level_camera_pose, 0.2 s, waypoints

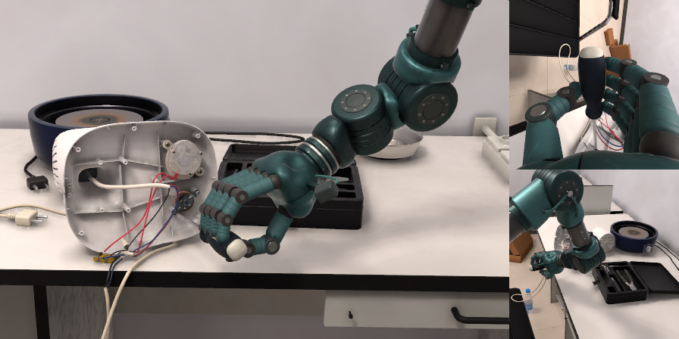R -29 424 954, -74 53 -42, -54 -83 -10, 24, tips 0 -23 145, 35 19 146, 12 20 146, -12 18 146, -35 16 146. Camera 510, 1 33 94, 100 -2 0
R493606488426553458446417490024t500500500i500500500m500500500r500500500l500500500

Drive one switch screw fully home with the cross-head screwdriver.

R492605488436566460434426483009t500527489i500489496m500487496r500490496l500491497
